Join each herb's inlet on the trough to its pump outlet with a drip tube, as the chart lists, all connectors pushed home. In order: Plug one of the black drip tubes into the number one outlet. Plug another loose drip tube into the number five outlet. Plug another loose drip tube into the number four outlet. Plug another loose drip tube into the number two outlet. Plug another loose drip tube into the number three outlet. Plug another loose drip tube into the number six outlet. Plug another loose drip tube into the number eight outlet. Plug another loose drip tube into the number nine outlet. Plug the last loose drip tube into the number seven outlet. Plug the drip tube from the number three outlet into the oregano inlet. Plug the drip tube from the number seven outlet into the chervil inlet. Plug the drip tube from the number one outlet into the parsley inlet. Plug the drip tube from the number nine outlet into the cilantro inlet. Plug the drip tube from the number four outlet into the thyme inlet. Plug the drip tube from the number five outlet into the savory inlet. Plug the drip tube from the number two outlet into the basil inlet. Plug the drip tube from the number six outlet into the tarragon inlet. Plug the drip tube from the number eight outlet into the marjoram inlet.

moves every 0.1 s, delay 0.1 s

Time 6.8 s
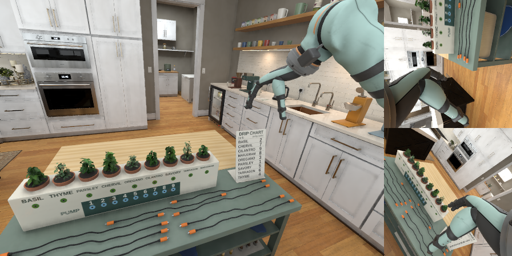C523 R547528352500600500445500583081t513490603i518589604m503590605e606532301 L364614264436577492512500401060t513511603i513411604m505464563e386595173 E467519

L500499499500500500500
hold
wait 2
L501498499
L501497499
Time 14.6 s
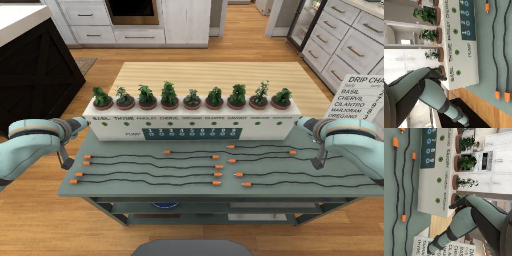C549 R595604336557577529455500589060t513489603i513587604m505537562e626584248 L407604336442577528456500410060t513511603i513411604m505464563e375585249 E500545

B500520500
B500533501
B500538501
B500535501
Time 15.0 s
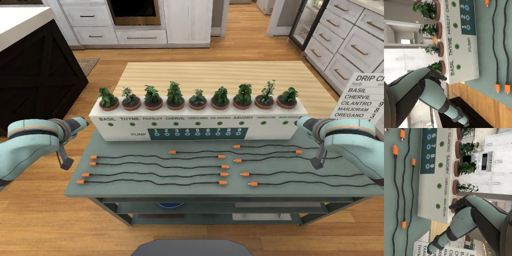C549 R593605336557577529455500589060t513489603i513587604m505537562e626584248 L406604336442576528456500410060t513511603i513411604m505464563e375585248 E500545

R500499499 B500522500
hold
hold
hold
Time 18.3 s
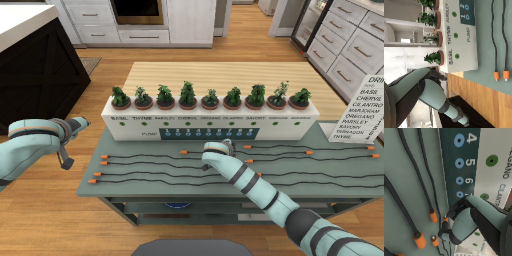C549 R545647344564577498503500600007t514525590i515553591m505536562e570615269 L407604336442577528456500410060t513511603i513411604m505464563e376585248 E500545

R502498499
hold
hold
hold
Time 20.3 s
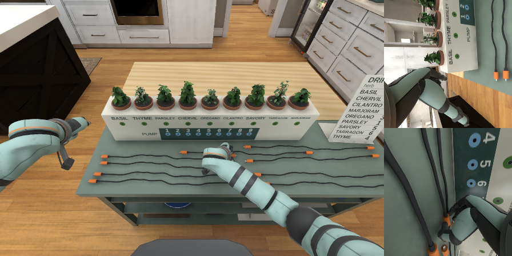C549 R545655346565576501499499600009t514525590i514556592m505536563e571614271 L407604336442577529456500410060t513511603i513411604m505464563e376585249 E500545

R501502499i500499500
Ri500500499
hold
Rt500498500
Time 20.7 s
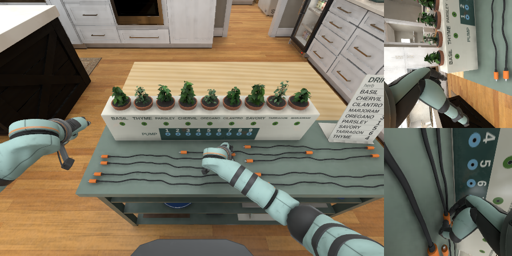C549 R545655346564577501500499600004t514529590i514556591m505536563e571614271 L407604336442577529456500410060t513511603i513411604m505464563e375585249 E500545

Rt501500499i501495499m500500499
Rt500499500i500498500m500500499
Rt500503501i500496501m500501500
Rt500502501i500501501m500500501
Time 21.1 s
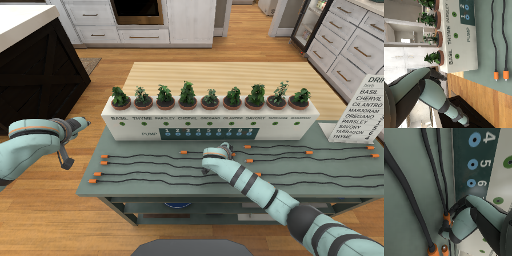C549 R545655346564576501500499600005t515529590i514556591m505537562e571614271 L407604336442577528456500410060t513511603i513411604m505464563e375585249 E500545

Rt500502500
Rt500502500i500501500
hold
Rt500502500
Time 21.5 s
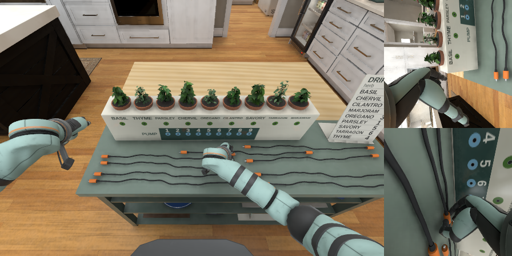C549 R545655346564577501500499600003t515531591i514557591m505536563e571614271 L407604337442577529456500410060t513511603i513411604m505464563e375585249 E500545

Rt500499500
Rt501504497i501493498m500500498
Rt501511492i502487494m500500497
Rt502515489i503483491
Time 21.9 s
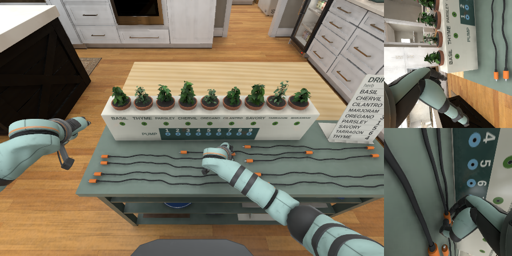C549 R545655346564576501500499600001t515533589i514556591m505536561e571614271 L407604337442577528456500410060t513511603i513411604m505464563e375585249 E500545

Rt502514491m500500497
Rm500500497
hold
R499503498498499500500m500500497
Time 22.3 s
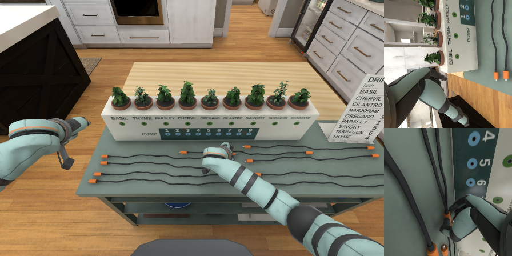C549 R545655346564576501500498600000t515533589i516556591m505537558e571614272 L407604337442577529456500410060t513511603i513411604m505464563e375585249 E500545

hold
hold
R500495498499497501500m500500498
R502487498498495501500
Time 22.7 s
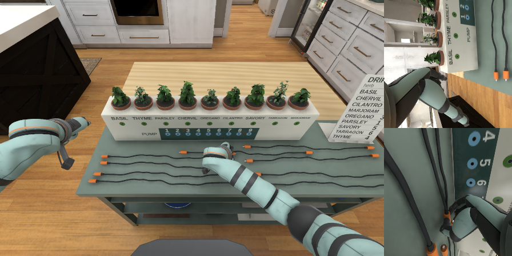C549 R545654346564577502498499600000t515533589i517555591m505537555e572614271 L407604336442577528456500410060t513511603i513411604m505464563e375585249 E500545

R502483499498490501500
R500484499498485501500m500501498
R498486499498482501500
R495488500498482502500
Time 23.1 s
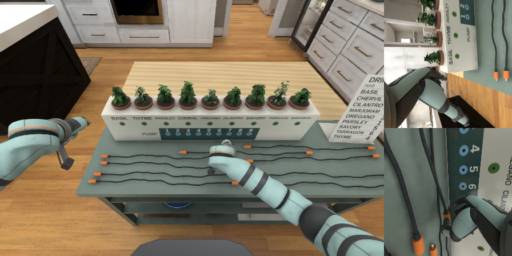C549 R544648346561578513477502597000t515533589i518555591m505537553e581612271 L407604336442577529455500410060t513511603i513411604m505464563e375585248 E500545

R492490500498483502500
R490492500498483502500
R488494501498482502500e517486509
R488495501498482502500e516485511
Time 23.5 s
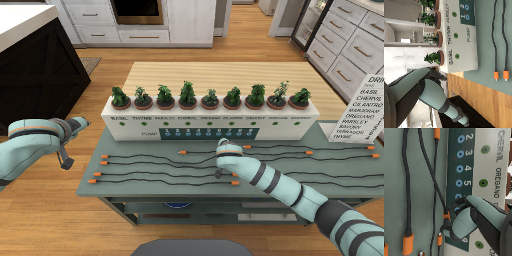C549 R539645347554580526452504588000t515533589i518555591m505538553e588607273 L407604336442577528456500410060t513511603i513411604m505464563e375585248 E500545

R488496501498483503500e514485509
R487497500498483503500
R487498500498482502500
R488499501497482502500
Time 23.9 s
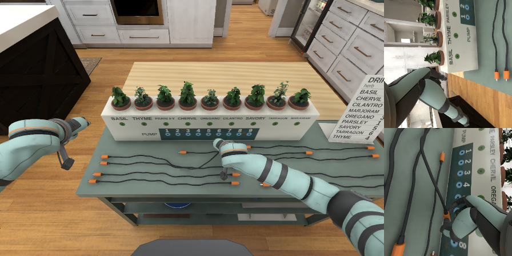C549 R533645348544582537431504572000t515533589i518555591m505538553e593601277 L407604336442577528456500410060t513511603i513411604m505464563e375585248 E500545

R487498501497482503500
R487498501498482503500
R488499501498482502500
R487499500498482502500
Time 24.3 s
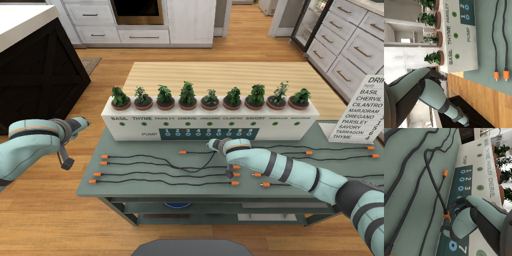C549 R527644348532584544415504553000t515533589i518555591m505538553e596597280 L407604336442577528456500410060t513511603i513411604m505464563e375585248 E500545

R487498500497482502500
R487498501497483502500
R487498501498483503500
R487498501498482503500
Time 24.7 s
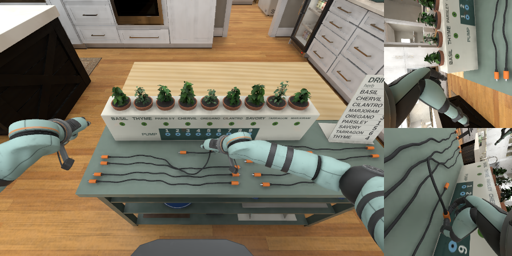C549 R520644349515587548403503525000t515533589i518555591m505538553e597588287 L407604336442577528456500410060t513511603i513411604m505464563e375585248 E500545

R487498500497482502500
R487498500498483502500
R482498501498485502500
R475498502498488501500
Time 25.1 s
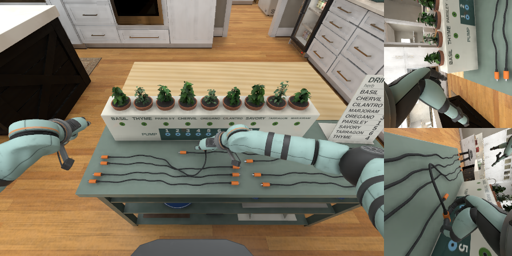C549 R513644350501588547400501500000t514533589i518555591m505538553e593579294 L407604336442577528456500410060t513511603i513411604m505464563e375585248 E500545

R464497503499493501500
R454497504
R449497503
R449497504
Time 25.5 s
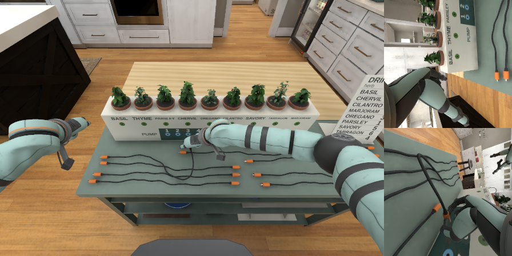C549 R496644352497589546400500494000t514533589i518555591m505538553e582579299 L407604336442577528456500410060t513511603i513411604m505464563e375585248 E500545

R451498507
R455499511
R470501513
R486503513
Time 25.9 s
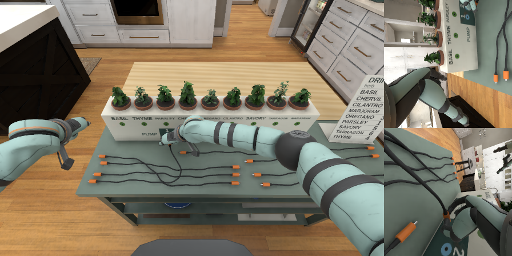C549 R475645357497589546400500494000t514533589i518554591m505538553e558580303 L407604336442577528456500410060t513511603i513411604m505464563e376585248 E500545

R497501509t503514490
R501499502
hold
hold
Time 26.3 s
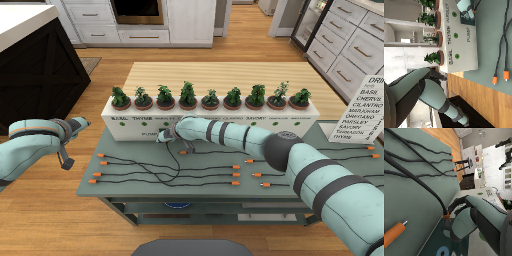C549 R474645359497589546400500494000t515533589i518555591m505538553e554581302 L407604336442577528456500410060t513511603i513411604m505464563e376585248 E500545

hold
hold
R502498500
R505494502
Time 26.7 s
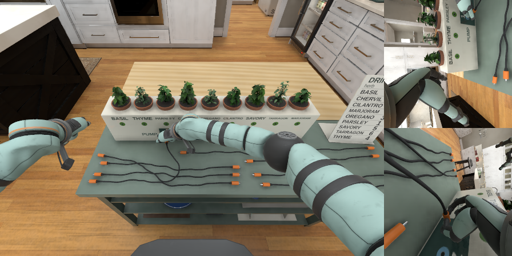C549 R474646359497589546400500494001t515533589i518555591m505538553e554581302 L407604336442577528456500410060t513511603i513411604m505464563e376585248 E500545

R508491503
R506493504
R503497504
R501498504
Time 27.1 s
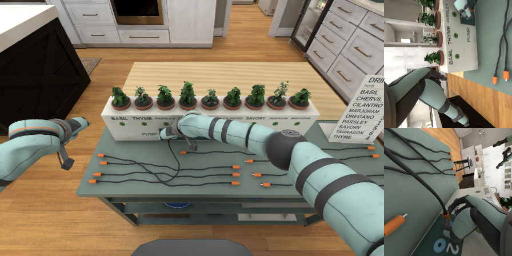C549 R476644361497589546400500494001t515533589i518555591m505538553e556580303 L407604336442577528456500410060t513511603i513411604m505464563e376585248 E500545

R501498503
R501499502504503500500
R500501500507506500500e501497502
R500501499508506500500
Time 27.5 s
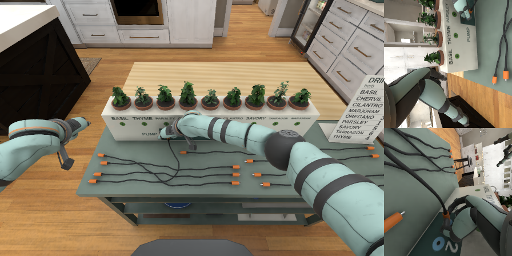C549 R476644363499586551400500498001t515533589i518555591m505538553e555579303 L407604336442577529456500410060t513511603i513411604m505464563e376585249 E500545

R500502499507505500500
R500501500504501500500
R500499501502496500500
hold
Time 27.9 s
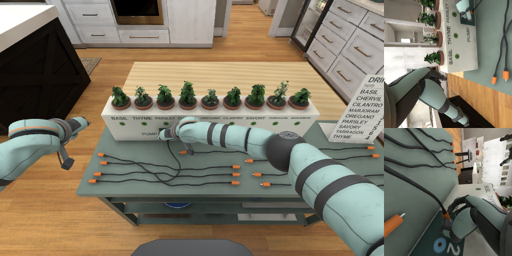C549 R475644363500582557400500499001t516533589i518554591m505538553e555580303 L407604336442577529456500410060t513511603i513411604m505464563e376585249 E500545

R501498501
hold
hold
hold
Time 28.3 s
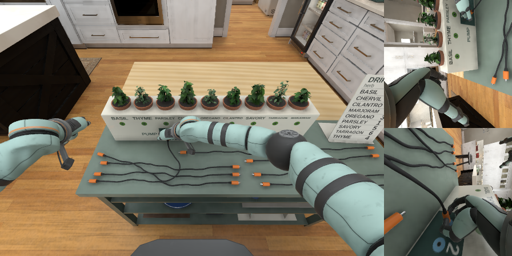C549 R475644363499582557400500498001t516533589i518554591m505538553e556580303 L407604336442577529456500410060t513511603i513411604m505464563e376585249 E500545

R500499501
R499499502
R499499503500499500500
R500498504500498500500
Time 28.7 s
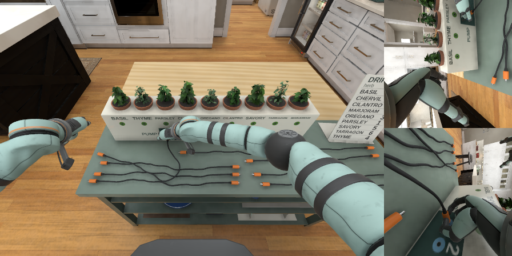C549 R475644364499582557400500498001t516532589i518554591m505538553e554580303 L407604336442577529456500410060t513511603i513411604m505464563e375585249 E500545

R500498505500497500500e494492503
R500498506e493492503
R500498505500498501500
R500498505t501516490i499485493
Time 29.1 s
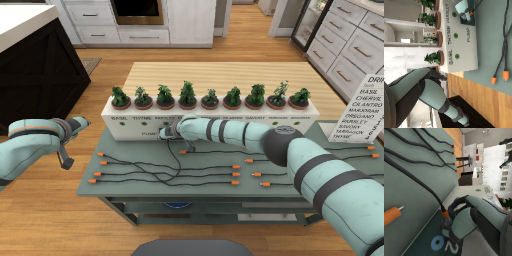C549 R475644365497582557400500494001t517532589i518554591m505538553e553577304 L407604336442577529456500410060t513511603i513411604m505464563e375585249 E500545

hold
hold
hold
hold
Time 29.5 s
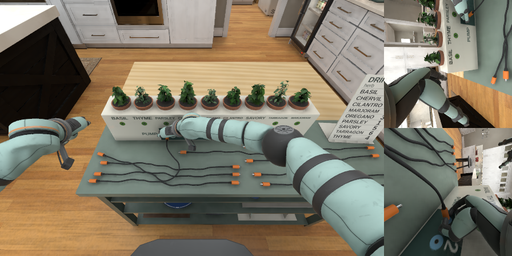C549 R475644366496582557400500494001t518532589i515554591m505538553e553577304 L407604336442577529456500410060t513511603i513411604m505464563e376585249 E500545

R501499500t499509495i501492497
R501499498t499500500i500499500
Rt500499500i500501500
Rt501498500i500502500
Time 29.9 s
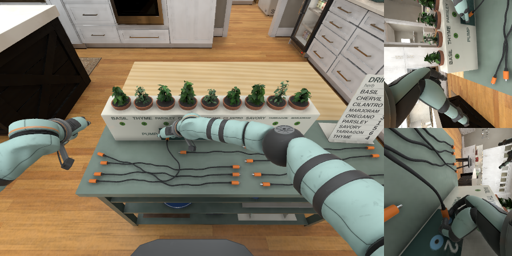C549 R475644365496582557400500494002t517531590i515554591m505538553e553577304 L407604336442577528456500410060t513511603i513411604m505464563e376585248 E500545

R501498498t501497500i500503500
Rt500497500i499503500
R500498496499501500500t499496500m500500501
R500499495498502500500t498495501i500499500m500499505
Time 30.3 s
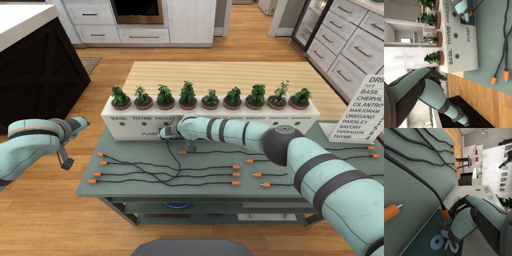C549 R475644365497583556400500495007t518528590i514558591m505538553e553577304 L407604336442577528456500410060t513511603i513411604m505464563e376585248 E500545

R499501493498503500500t497495501m500498506
R498501492498504500500m500499506
R499500494498503500500t498498500m500500505
R500500495498502500500
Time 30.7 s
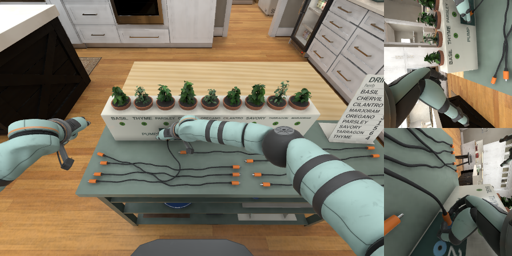C549 R474645363499585553400500499010t515524590i514556591m505536560e553578303 L407604336442577528456500410060t513511603i513411604m505464563e376585248 E500545

Rt499499500
Rm500500501
hold
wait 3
R501497497
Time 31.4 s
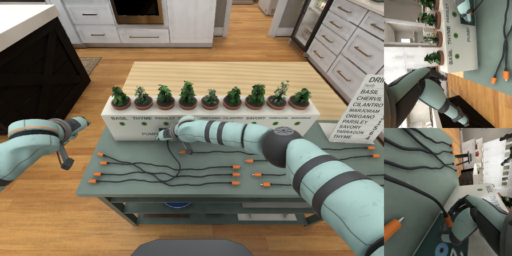C549 R474646362500585553400500500011t514523590i514556591m505536562e553578303 L407604336442577528456500410060t513511603i513411604m505464563e376585248 E500545

hold
hold
hold
R502499498502499500500
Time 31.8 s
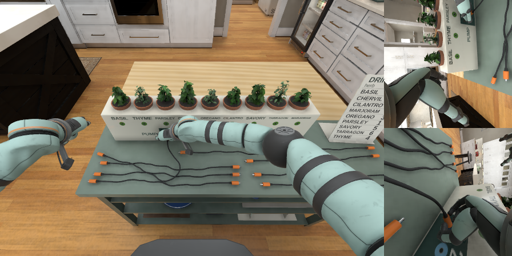C549 R474645362500585552400500500011t514523590i514556591m505536562e553578303 L407604336442577528456500410060t513511603i513411604m505464563e376585248 E500545

R502499498503498500500t500503500i500498500
Rt500505500i500496501
Ri500496501
Ri500495500
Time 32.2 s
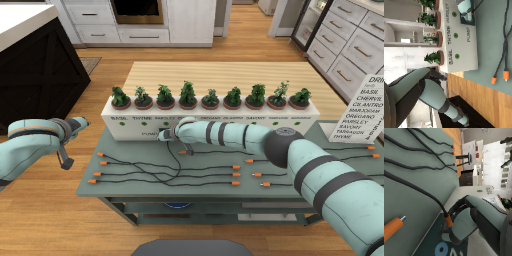C549 R474646362499584555400500498007t514526590i515554592m505536562e554578303 L407604336442577528456500410060t513511603i513411604m505464563e376585248 E500545

Ri501495500
R501498498t500496500i501494500
Rt501503498i501494497m500500499
Rt502512494i502489493m500500498
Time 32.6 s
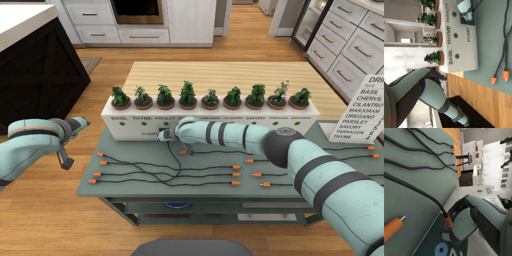C549 R474646362499584555400500498005t514525591i515548592m505536562e554578303 L407604336442577528456500410060t513511603i513411604m505464563e376585248 E500545

Rt502518490i503486489m500500497
Rm500500497
Rt503517491i504484490m500500497
Ri503484490m500500497
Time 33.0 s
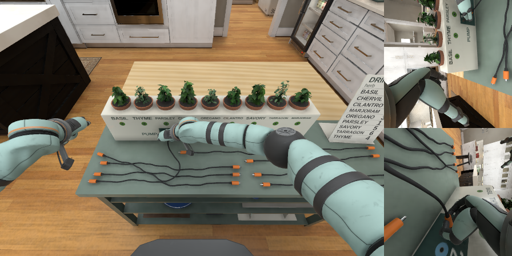C549 R474646362499584555400500498001t514529589i516548591m505536558e554578303 L407604336442577528456500410060t513511603i513411604m505464563e376585248 E500545

Rt503516492
Rm500500497
R500498498501499500500
R500498499
R500498499500497500500i503484489m500501498
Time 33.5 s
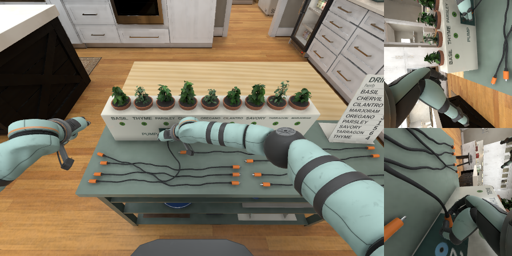C549 R474646362499584555400500498001t514529589i516548592m506536555e554578303 L407604336442577528456500410060t513511603i513411604m505464563e376585248 E500545

R500498500500495500500
R500498501500495500500e495493502
Re496495502
hold
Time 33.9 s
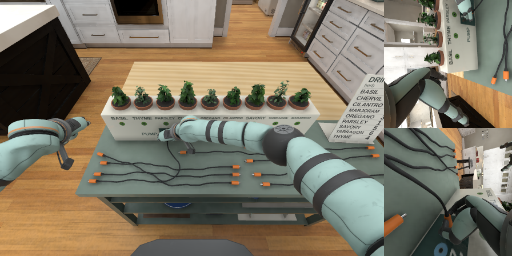C549 R474646362495584555400500491001t516529589i516548592m506537553e552576305 L407604336442577528456500410060t513511603i513411604m505464563e375585249 E500545

hold
R502497502500497500500
R501496504500494500500
R501496505500494500500e495505496
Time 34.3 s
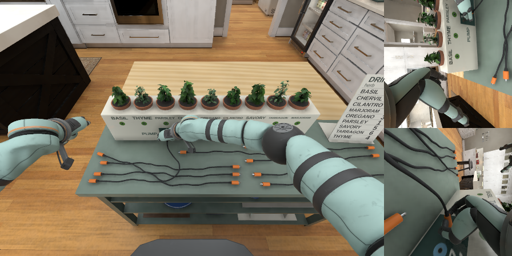C549 R474645363494584554401500488001t517529589i516548591m506537553e552577304 L407604336442577529456500410060t513511603i513411604m505464563e375585249 E500545

R502498506500495500500e494506496
R502499506
R502499506500498501500t497515493m500501500
hold
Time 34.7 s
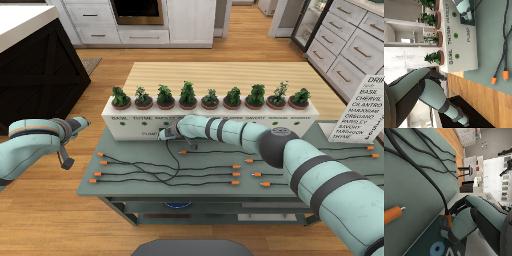C549 R473645365490584554402500482001t519529589i516548591m506537553e551579304 L407604337442577529456500410060t513511603i513411604m505464563e376585249 E500545

hold
hold
hold
R502497501t498511495i502487492
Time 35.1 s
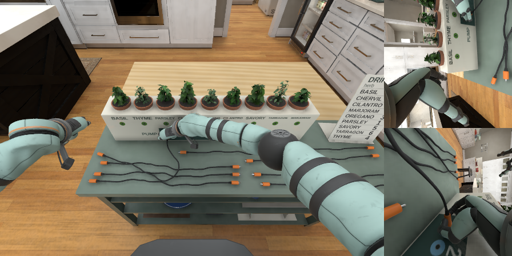C549 R473646365489584554402499481002t518529589i516548591m505538553e551579303 L407604336442577529456500410060t513511603i513411604m505464563e376585249 E500545

R502497500t499504499i501495498 L502500500t500497501i499502501
R502498500t500499500i499500500 L511503502500498500500t500492501i499508501
R502496499t500499500i499501500 L523507503500497500500t500490498i499511496
R503488492501502499500t500498500i500501500 L535512505500495500500t500488493i500512491
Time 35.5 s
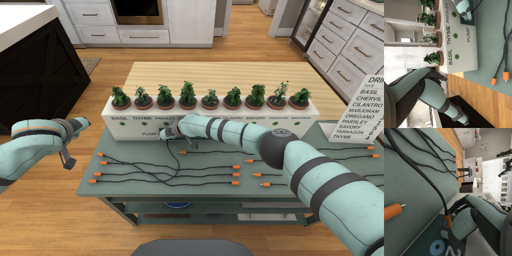C549 R474645364489584554402500481004t519528589i515549592m505538553e552579303 L410606337442577527457500410052t513505604i513417605m505464563e379589252 E500545

R506481485501505499500t500501499i501499499 L542515506500494500500t500489488i500512487
R517483480500507500500t499498500i500502499e525471512 L540513505500495500500t500490488i501510490
R525486480500509500500t498499500i499504499m500499503e538497501 L534511503500496500500t500489492i501510495
R528486482500511500500t497498501i499504500m500499506e541514493 L531510503501496500500t501489496i501509498
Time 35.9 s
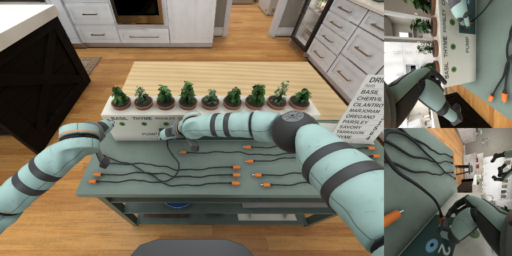C549 R478639358494583555401501489006t518526589i516551591m505538553e564569306 L426612339440577522464500407030t513491593i513433592m505464563e393600262 E500545

R536487485501514500500m500498506 L535512505501495500500t501491499i501511500
R546490487502516499500t498499501m500499506 L542515506500494500500t501490500i500505500
R552491489502518499500 L546517507500493501500i501505500
R553492489502519499500 L547517507500493500500t500500499i501503499m500500499
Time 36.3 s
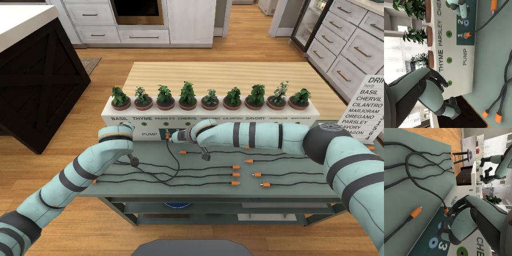C549 R495635352507582557401501510007t515525590i515554591m505536560e583577300 L442619342438577517473500404013t514479591i514443592m505464563e411609270 E500545

R553492488502518499500 L546517507500494500500t500505500i500501500e544508516
R552492487502518499500 L545517506501494500500t500501500i500502500e542503515
R552492487502519499500m500500501 L545517506501494500500t501497500e543501513
R552492488502519499500 L545517507500494499500i500501500m500500501e544498513
